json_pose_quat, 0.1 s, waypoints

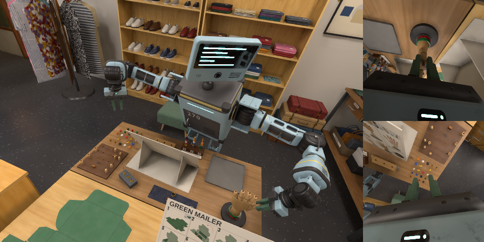R 429 -389 1119, 0 0 -100, 76 -65 0, 26. L 429 469 945, 7 -52 -85, 99 13 0, 16. Base. Camera 998 307 1703, -71 -36 -60, -51 85 10
{"right": {"position": [0.429, -0.389, 1.119], "rotation": [0.000, 0.909, 0.417, -0.001], "gripper": 0.026}, "left": {"position": [0.429, 0.469, 0.945], "rotation": [0.207, 0.636, 0.722, -0.179], "gripper": 0.016}, "base": [0.000, 0.000, 0.000]}

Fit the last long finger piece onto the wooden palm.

{"right": {"position": [0.430, -0.389, 1.120]}, "left": {"rotation": [0.212, 0.632, 0.723, -0.178], "gripper": 0.026}}
